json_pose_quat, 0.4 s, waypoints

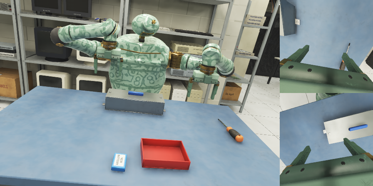R 432 -155 186, 0 0 -100, 0 100 0, 110. L 487 316 136, 0 0 -100, 0 100 0, 110. Base. Camera 1380 -23 463, -93 4 -36, 0 99 12
{"right": {"position": [0.432, -0.155, 0.186], "rotation": [0.000, 0.000, -1.000, 0.000], "gripper": 0.110}, "left": {"position": [0.487, 0.316, 0.136], "rotation": [0.001, 0.001, -1.000, 0.000], "gripper": 0.110}, "base": [0.000, 0.000, 0.000]}

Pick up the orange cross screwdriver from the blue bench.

{"right": {"position": [0.435, -0.144, 0.209], "rotation": [0.079, -0.169, -0.977, -0.103], "gripper": 0.062}, "left": {"position": [0.556, 0.427, 0.108], "rotation": [-0.095, 0.043, -0.995, -0.007], "gripper": 0.060}}
